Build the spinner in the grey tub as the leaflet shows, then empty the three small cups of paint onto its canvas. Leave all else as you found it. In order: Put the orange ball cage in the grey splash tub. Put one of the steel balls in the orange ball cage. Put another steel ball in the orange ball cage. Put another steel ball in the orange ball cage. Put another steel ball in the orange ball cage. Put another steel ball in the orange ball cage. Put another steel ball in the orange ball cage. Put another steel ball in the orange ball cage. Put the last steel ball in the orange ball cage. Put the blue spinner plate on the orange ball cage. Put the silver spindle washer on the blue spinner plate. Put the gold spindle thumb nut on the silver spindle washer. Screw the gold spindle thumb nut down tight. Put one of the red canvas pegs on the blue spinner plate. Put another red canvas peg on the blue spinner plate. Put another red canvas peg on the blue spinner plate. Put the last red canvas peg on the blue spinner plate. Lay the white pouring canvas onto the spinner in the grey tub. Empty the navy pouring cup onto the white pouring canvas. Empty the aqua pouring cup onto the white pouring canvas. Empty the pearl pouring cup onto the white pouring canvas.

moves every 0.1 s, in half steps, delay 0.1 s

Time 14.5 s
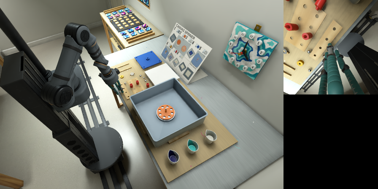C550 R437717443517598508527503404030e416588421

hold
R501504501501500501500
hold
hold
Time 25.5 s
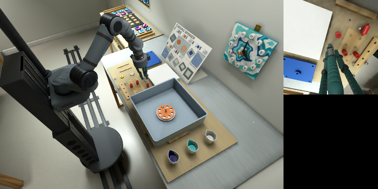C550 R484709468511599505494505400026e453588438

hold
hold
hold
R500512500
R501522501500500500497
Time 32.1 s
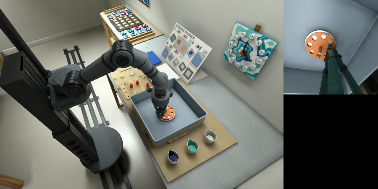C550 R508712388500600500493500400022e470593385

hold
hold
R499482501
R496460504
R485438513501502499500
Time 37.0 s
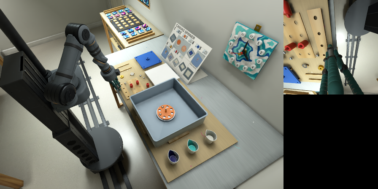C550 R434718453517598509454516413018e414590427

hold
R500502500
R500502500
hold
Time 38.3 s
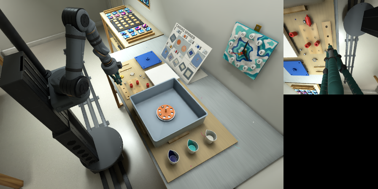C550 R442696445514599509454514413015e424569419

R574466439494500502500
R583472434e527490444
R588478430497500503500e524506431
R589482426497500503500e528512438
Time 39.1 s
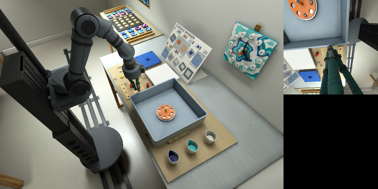C550 R477686419507600505453508412015e440566398

R588498427496498501500
R588502430497500503500
R586510431497500503500
R586516431496500501500
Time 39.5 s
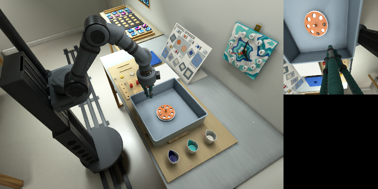C550 R495686403504600503453505412015e451572392

R585526433496500501500
R580538437496500501500
R570556446496500501500
R555570459497500503500
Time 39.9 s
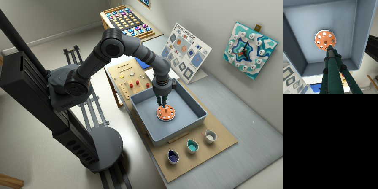C550 R513692389501600502453502412015e465583386

R534568475
R518554490
R506530500
R501510501
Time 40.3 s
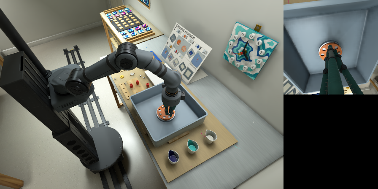C550 R522705382499600501453500412015e475596384

hold
hold
hold
R499512501
R500522503
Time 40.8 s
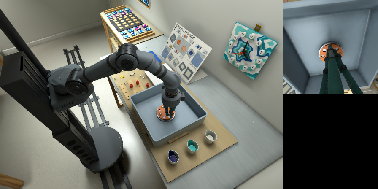C550 R522706383500600500453500412015e475597384

R500526503
R500524503
R500516503
R501504501
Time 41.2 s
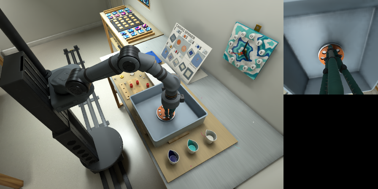C550 R522712383500600500453500412015e477600384

hold
hold
R499500499500500500510
R499500499500500500508
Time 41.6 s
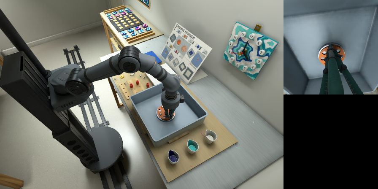C550 R522712383500600500453500412015e477600384

R500500500
hold
hold
hold
R500482500
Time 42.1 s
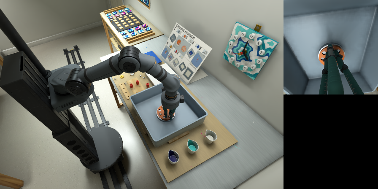C550 R522712383500600500453500412023e477600384

R497460503
R485436516500498500500e469456504
R470424529500496500500e460442512
R452426545500496500500
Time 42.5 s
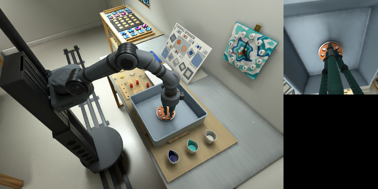C550 R521704385500600500453500412023e474595384

R438440560499496501500
R431458570500494503500
R426470574500494503503
R425480575500494503503
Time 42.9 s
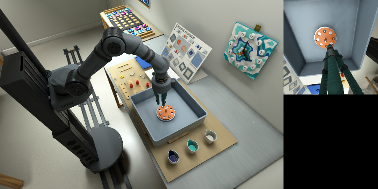C550 R508691397501600500457500410023e462580391

R422486578501494501500
R423492579501494501500
R422494578500494503500
R422498578500494503500
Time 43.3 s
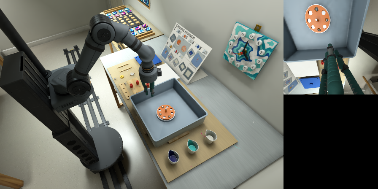C550 R492688413501600500461500408026e452572399

R423500579501494501503
R422500578501496501500e461488537
R422500578501496501500e462490539
R422500575501494501500e465490542
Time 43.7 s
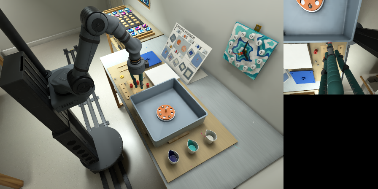C550 R475687430501600500464500407029e443568409

R423500576501494501500e466494543
R422500578500494503500
R422500578500494503500
R422504578501494501500
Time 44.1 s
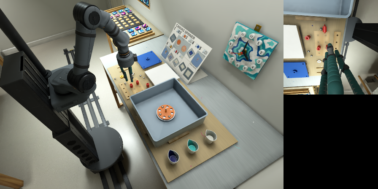C550 R458687446501600499468500405029e436567418

R425510578501494501500
R423516576501494501500
R425522575501494501500
R428534572501494501500
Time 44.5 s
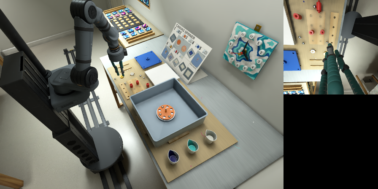C550 R442689462501600499473500404029e429567431

R432546568501494501500
R444562555
R458570540501496501500
R477562523
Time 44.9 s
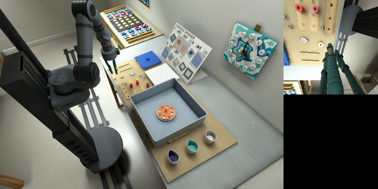C550 R427699477501600499476499403029e423574448

R492546509
R499524501
hold
hold
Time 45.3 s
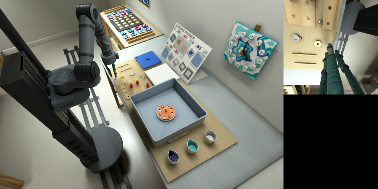C550 R424709480500600499477499403029e421582457

hold
hold
R500512500
R499524499
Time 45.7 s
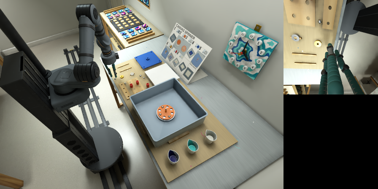C550 R424709480500600500477500403029e422581456

R499530499
R500532500
R501528501
R500522500501500501500
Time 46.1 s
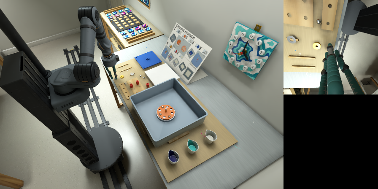C550 R424715480500600499478500403029e422586460

R500514500e500512497
hold
hold
hold
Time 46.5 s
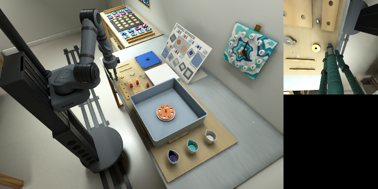C550 R424719480500600500478500403029e422589460

R500500500500500500481
hold
hold
hold
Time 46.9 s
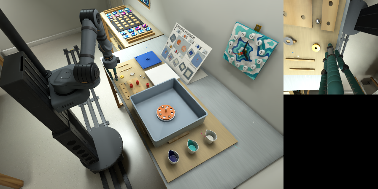C550 R424718480500600500478500403025e422589460

hold
hold
hold
R500500500500500500494
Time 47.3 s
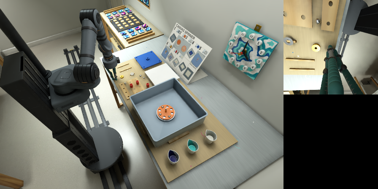C550 R424718480500600500478500403015e422589460

R500500500500500500504
hold
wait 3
R501480499
R504458496
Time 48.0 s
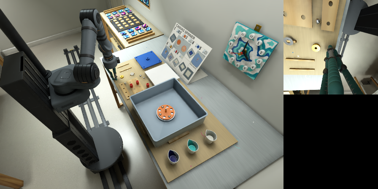C550 R424718480500600500478500403015e422589460

R519440483
R539430465
R557434450
R569446439499502499500
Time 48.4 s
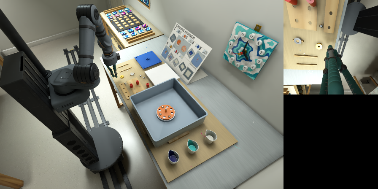C550 R428706476500600501478501403015e424579451

R578458434
R581464431497502500500
R579472430
R581478428499502499500
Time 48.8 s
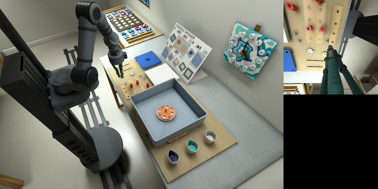C550 R444696462500600500476500403015e432572435

R582480427
R584482428499502499500
R582484430
R582486430499504499500
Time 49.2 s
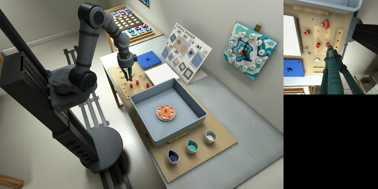C550 R461692447499600500475500403015e440569421

R582486427
R582486427
R582484427499502499500
R582486430
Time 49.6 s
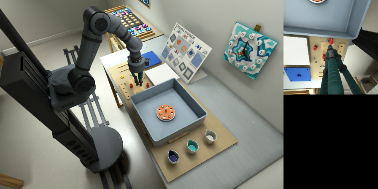C550 R479688431499600500474500404015e447570410

R582486430499502499500
R581488428
R582494427499502499500
R584500428
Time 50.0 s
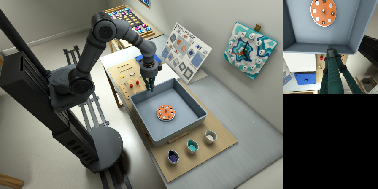C550 R497685416499600500472500404015e455573402

R584508428499502499500
R582516430
R576534435500502497500
R570550440500502497500
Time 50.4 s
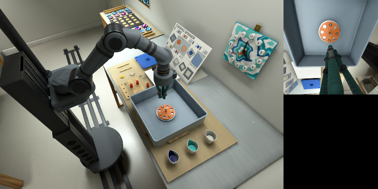C550 R514687400499600500471500404015e466582394

R554568452
R539578468
R522568486499502496500e521552487
R509548498e510534494
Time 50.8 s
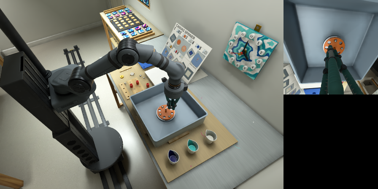C550 R526700390499600501470500405015e477596389

R500524500
R499508501
hold
hold
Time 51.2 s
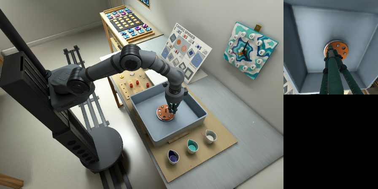C550 R527707389500600500469500405015e478601388

hold
R499510501
R499520501
R499526501
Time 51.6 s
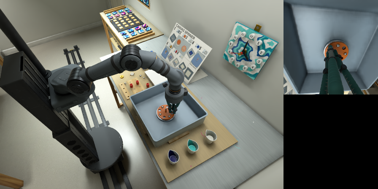C550 R527708389500600500469500405015e478601388

R500522500
R500512500
hold
hold
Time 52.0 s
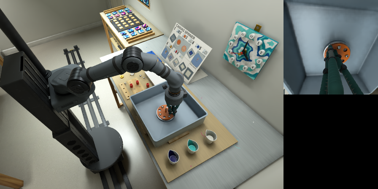C550 R527712389500600500469500405015e479604388

R500500500500500500510
R500500500500500500508
hold
hold
hold
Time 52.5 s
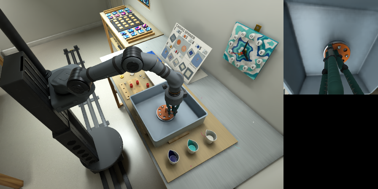C550 R527712389500600500469500405023e479604388

hold
R500484500
R498462504
R491440516500496500500
R483426532499494501500
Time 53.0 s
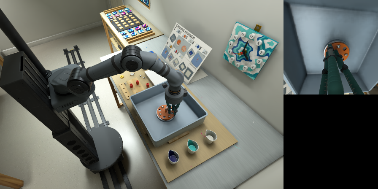C550 R527708389500600500469500405023e478601388

R470428553499492501500
R462440571501490501500
R455456582501488501500
R452468588500488503500
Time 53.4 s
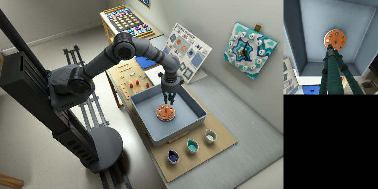C550 R521694400501600500475501403023e471589394

R451478592500490503500
R451484592499490501503
R449490593501488501500
R451494592501488501500
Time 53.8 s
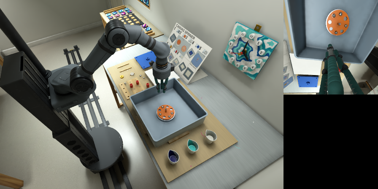C550 R511688419500600500483500401023e464581405

R451496592501490501500e476492548
R449498593500490500500e474496549
R448502592501490501500
R449502593501488501500
